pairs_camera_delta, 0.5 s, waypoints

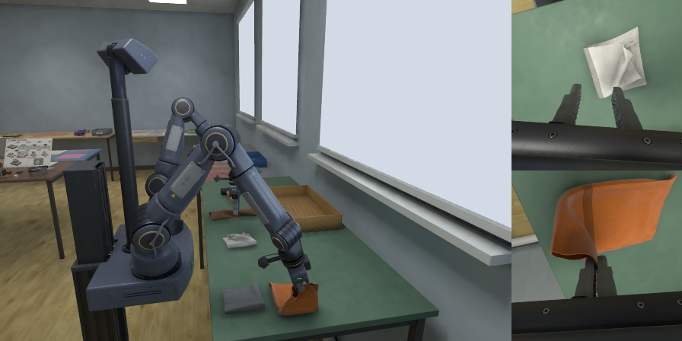R 139 363 970, 25 83 51, -19 -47 86, 3. L -86 179 1379, -1 99 15, 10 -15 98, 38. Base. Camera 688, 0 -97 -25

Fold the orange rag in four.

R: position x=-2 y=-6 z=+9 rotation rx=-5.0 ry=+0.2 rz=-0.8 grip=-3 | L: position x=+0 y=+0 z=+0 grip=+1 | base forward=+0 left=+0 turn_left=+0.0
